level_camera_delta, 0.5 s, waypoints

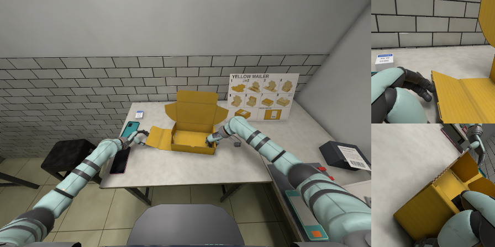R 144 604 370, 2 100 1, -100 2 4, 3, tips 13 21 105, 17 37 101, 3 37 101. L -219 587 405, 73 67 13, 12 6 -99, 50, tips 7 -12 104, 17 -78 104, 3 -71 105. Base. Head 0 46. Camera 1466, 0 74 67, 100 0 0

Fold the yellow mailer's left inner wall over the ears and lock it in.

R502503504500500501497t504541480i499486490m501496498 L504502504500500500496t506504501i501516502m500501500 B500500500
